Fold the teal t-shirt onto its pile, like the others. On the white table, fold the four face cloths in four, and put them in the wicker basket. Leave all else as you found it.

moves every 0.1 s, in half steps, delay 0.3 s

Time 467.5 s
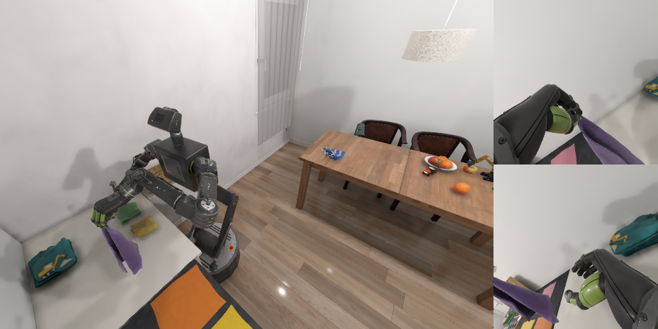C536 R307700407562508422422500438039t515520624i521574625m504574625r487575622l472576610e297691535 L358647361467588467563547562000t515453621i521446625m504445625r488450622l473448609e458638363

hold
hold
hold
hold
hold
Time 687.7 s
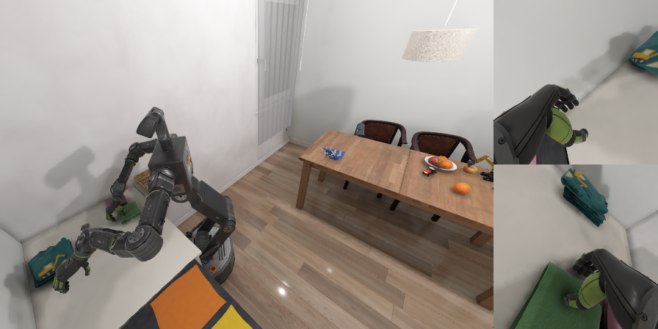C536 R276750451507600506429509431049t515515624i521579625m504578625r487579622l472581609e298668535 L316704335489599491573514567051t515486624i521420625m504420625r487420622l472418610e412641335

R505502507t499504500i500495500m500495500l500496500
R505502507t499504500i500495500m500495500r500495500
R505502507i500496500m500495500r500496500l500496500
R505504507t499505500i500495500m500495500r500494500l500495500
R505504507i500496500m500495500r500496500
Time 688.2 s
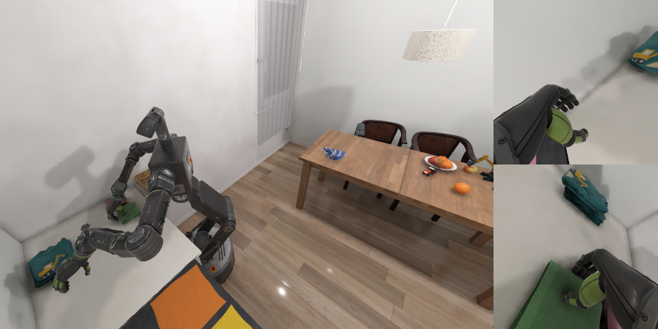C536 R277750452507600506429509431038t516520624i521573625m504573625r487572622l472573609e298668536 L316704335489599491573514566051t515486624i521420625m504420625r487420622l472418610e412641335

R505502507t499509500i500496500m500495500r500495500l500495500
R505504507t499504500i500495500m500495500l500496500
R503504506t500509500m500495500r500495500l500494500
R503504506t499500500i500495500m500495500
R505504507i500495500m500495500r500495500l501495500
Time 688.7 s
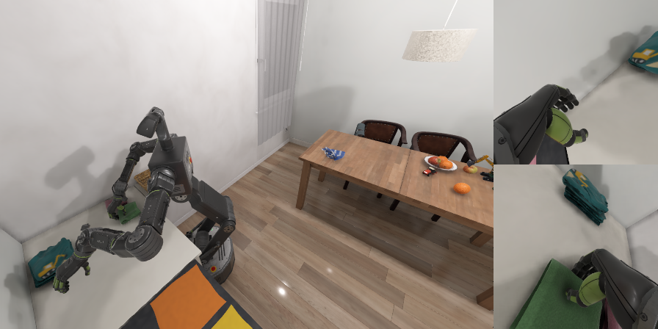C536 R278749453507600506429509430026t515525624i521566625m504565625r487565622l472567610e298668537 L316704335489599491573514567051t515486624i521420625m504420625r487420622l472418610e412641335

R505504507i500495500m500495500
R507506508i500494500m500494500r500494500l500494500
R507504508i500494500m500494500r500494500l500494500
R507504508i500493499m500494499r500494500l500494500
Rt500499500i500493499m500493499r500494499l500494500
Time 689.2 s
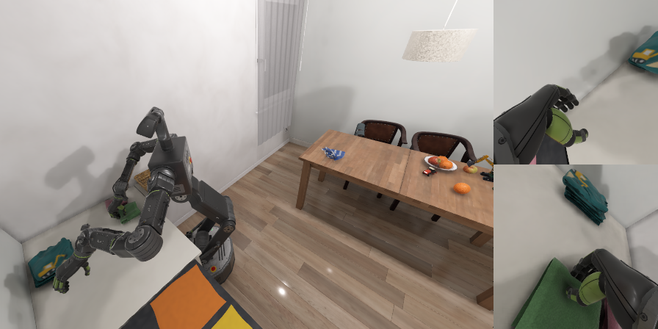C536 R278749453506600506429509431018t516526624i521560626m504558626r487558622l473560610e298668538 L316705335489599491573514567051t515486624i521420625m504420625r487420622l472418610e412641335

R505504507i500493499m500494499r500494499l500494500
Rm500494500r500495500
Ri500494499m500495500
Rt500509499i499496499m501498499
Rt501519496i499492497m501496497
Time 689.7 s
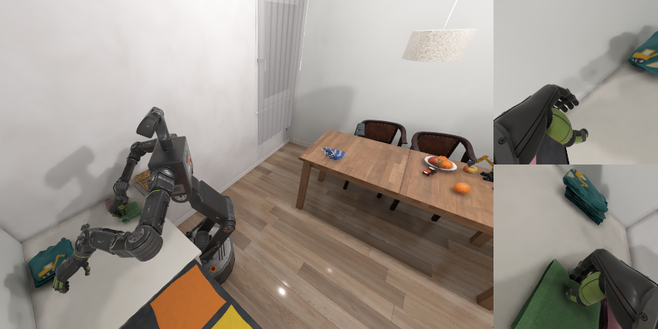C536 R279749454506600506429509431012t515524624i521553626m504551626r487550622l472550610e298668539 L316704335489599491573514567051t515486624i521420625m504420625r487420622l472418610e412641335

Rt502527493i498488495m501493496
Rt502527492i499488495
Ri499488495
Rt503527492m501492497
Ri499488495
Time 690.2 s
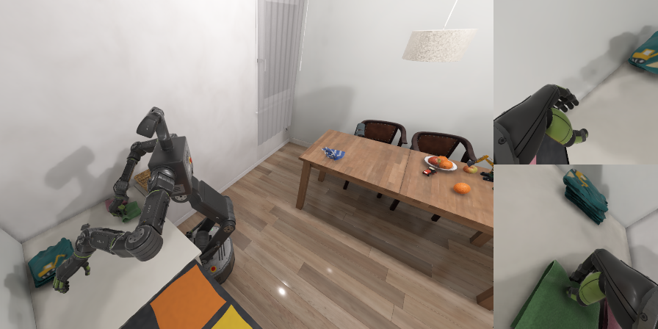C536 R279749454507600506429509431007t515527625i520549625m504548625r487548622l472549610e299668539 L316704335489599491573514567051t515486624i521420625m504420625r487420622l472418610e412641335

hold
R502502504t503528491i498487494
R502500504t502528491
R502496504i496489495
R502494504e499494502
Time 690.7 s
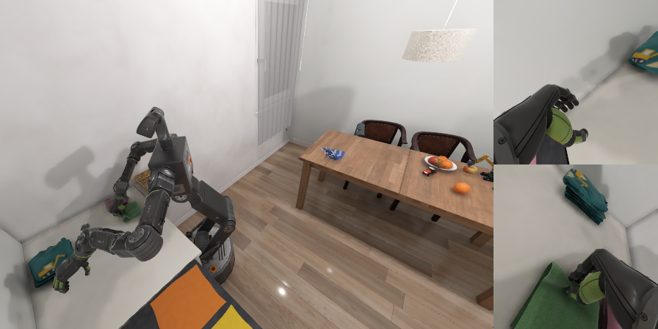C536 R279749454507600506429509431005t515527625i524547625m505548627r487548622l472549610e299668539 L316704335489599491573514567051t515486624i521420625m504420625r487420622l472418610e412641335

R501490505e497490501
R503486506i501488495e498490503
R507480508501500498500e499488506
R509472508502502497500m500493495e496480502
R514460512507502492500
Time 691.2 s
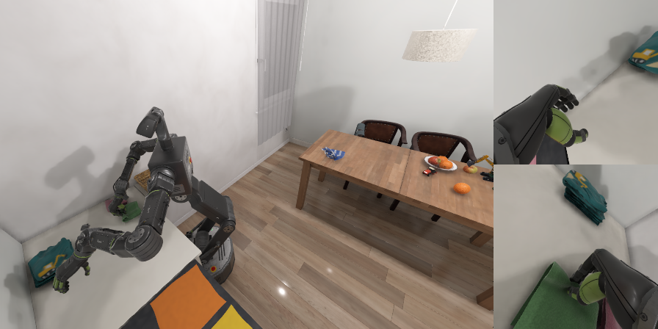C536 R279748455507600506429509431005t513528625i518547624m505548627r487548622l472549610e298666539 L316705335489599491573514567051t515486624i521420625m504420625r487420622l472418610e412641335

R518446517510502490500
R516438521510504490500
R514436524508506491500
R511438525504508493500
R508438526502510497500e503456523
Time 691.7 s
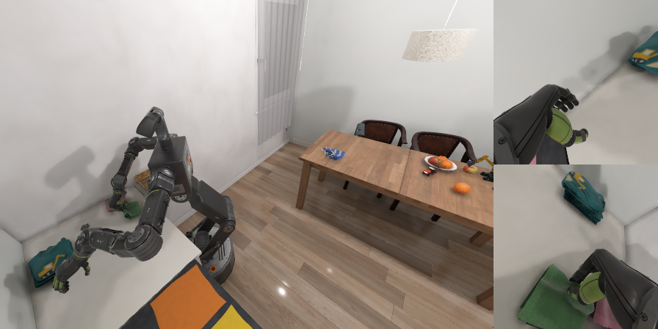C536 R282738458512599512428517433005t512528625i517547624m504548626r487548622l472549610e297660541 L316704335489599491573514567051t515486624i521420625m504420625r487420622l472418610e412641336

R507436525501510498500e505458524
R506436526501510498500e507462525
R507436525501510498500
R506436526503510499500
R506446522502508497500
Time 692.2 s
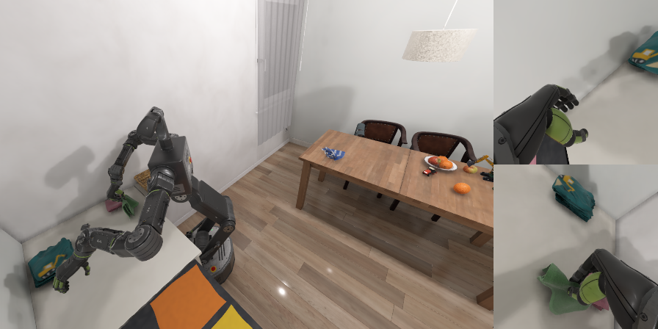C536 R285721464517598513424522439005t512527625i517547624m504548626r487547622l472549610e298649547 L316705335489599491573514566051t515486624i521420625m504420625r487420622l472418610e412641336

R504458516502506497500
R503476511
R501490505
hold
hold
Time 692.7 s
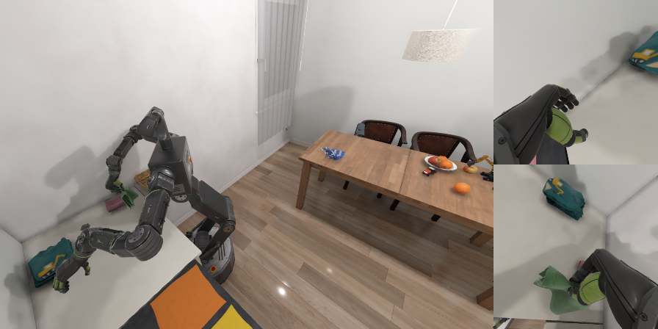C536 R286707469520597513420524445005t512527625i517547624m504548626r487547622l472549610e300641553 L316704335489599491573514567051t515486624i521420625m504420625r487420622l472418610e412641336

hold
hold
hold
hold
hold
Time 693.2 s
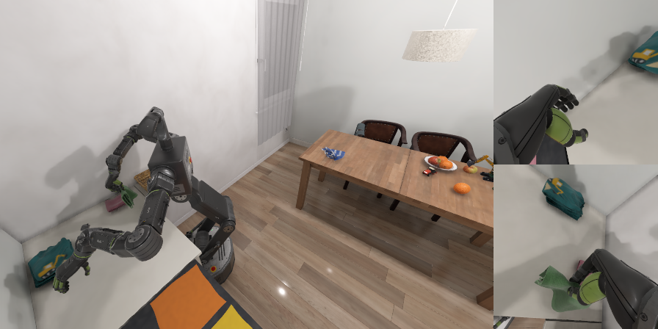C536 R286707470520597514420524445005t512527625i517547624m504548626r487547622l472549610e300640553 L316704335489599491573514567051t515486624i521420625m504420625r487420622l472418610e412641335

hold
hold
hold
hold
hold
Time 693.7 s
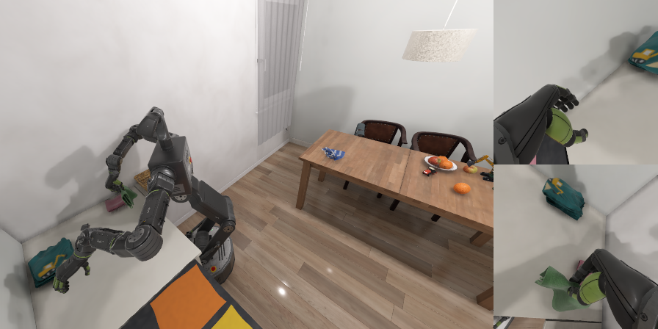C536 R286707470520597514420524445005t512527625i517547624m504548626r487547622l472549610e300640553 L316704335489599491573514567051t515486624i521420625m504420625r487420622l472418610e412641336

hold
hold
hold
hold
hold
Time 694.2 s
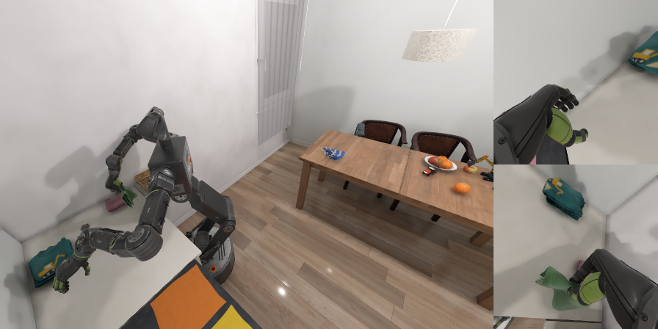C536 R286707470520597514420524445005t512527625i517547624m504548626r487547622l472549610e300640553 L316704335489599491573514567051t515486624i521420625m504420625r487420622l472418610e412641336

hold
hold
hold
hold
hold
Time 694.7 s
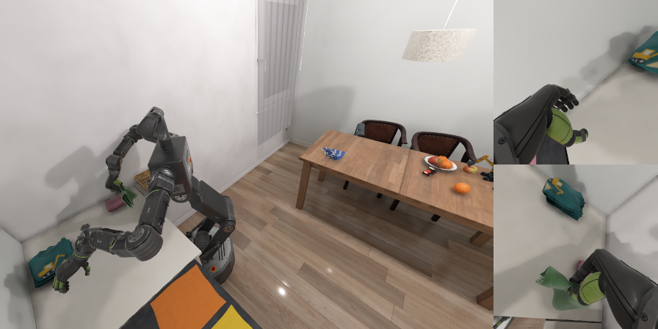C536 R286707470520597514420524445005t512527625i517547624m504548626r487547622l472549610e300640553 L316704335489599491573514567051t515486624i521420625m504420625r487420622l472418610e412641336

hold
hold
hold
hold
hold
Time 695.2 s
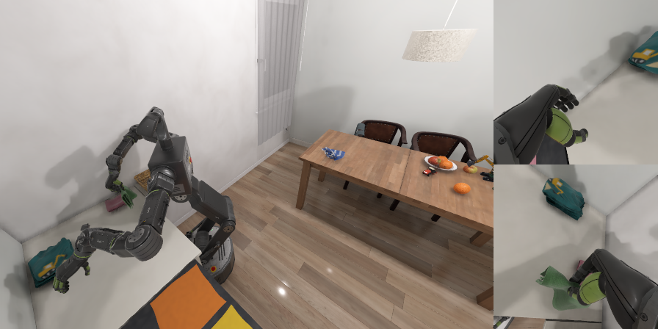C536 R286707470520597514420524445005t512527625i517547624m504548626r487547622l472549610e300640553 L316704335489599491573514567051t515486624i521420625m504420625r487420622l472418610e412641336

hold
hold
hold
hold
hold
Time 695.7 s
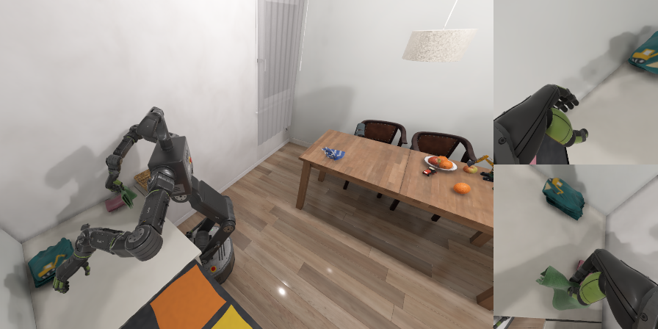C536 R286707470520597514420524445005t512527625i517547624m504548626r487547622l472549610e300640553 L316704335489599491573514567051t515486624i521420625m504420625r487420622l472418610e412641336

hold
hold
hold
hold
hold
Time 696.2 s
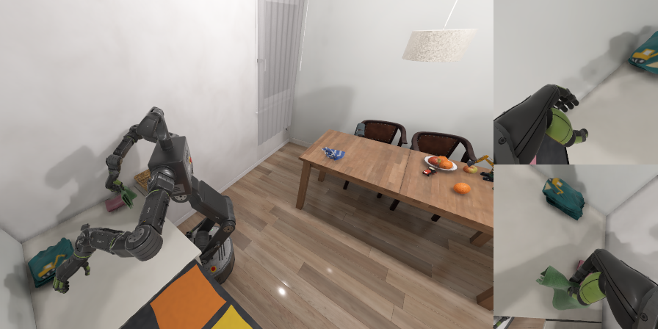C536 R286707470520597514420524445005t512527625i517547624m504548626r487547622l472549610e300640553 L316704335489599491573514567051t515486624i521420625m504420625r487420622l472418610e412641336

hold
hold
R503492515500508500500
R501486531501514498500
R501480547501520498500
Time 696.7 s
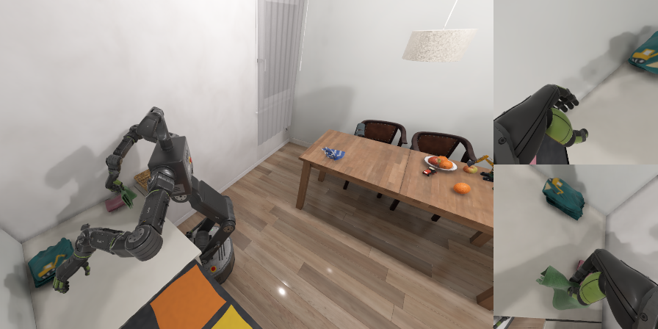C536 R286707470520597514420524445005t512528625i517547624m504548626r487547622l472549610e300640553 L316704335489599491573514567051t515486624i521420625m504420625r487420622l472418610e412641336

R501476558500526496500
R502474564500528496500
R501474566502528497500e530482543
R500474564503530495500
R501474563503530495500
